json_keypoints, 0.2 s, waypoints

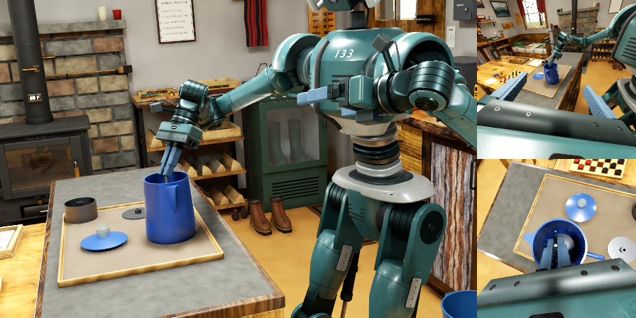R 515 -138 173, 52 19 -83, 34 -94 0, 6. L 350 291 360, 23 -95 -21, -93 -16 -32, 110. Base. Camera 956 1094 525, -45 -86 -25, -88 48 -7
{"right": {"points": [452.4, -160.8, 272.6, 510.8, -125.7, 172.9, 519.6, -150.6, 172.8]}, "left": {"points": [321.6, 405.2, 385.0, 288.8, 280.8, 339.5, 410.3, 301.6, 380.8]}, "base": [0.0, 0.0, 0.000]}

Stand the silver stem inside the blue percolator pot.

{"right": {"points": [452.4, -160.7, 253.6, 511.8, -128.7, 153.9, 518.5, -147.6, 153.8]}, "left": {"points": [321.5, 405.3, 384.9, 288.7, 280.9, 339.4, 410.2, 301.7, 380.7]}, "base": [0.1, 0.0, 0.000]}
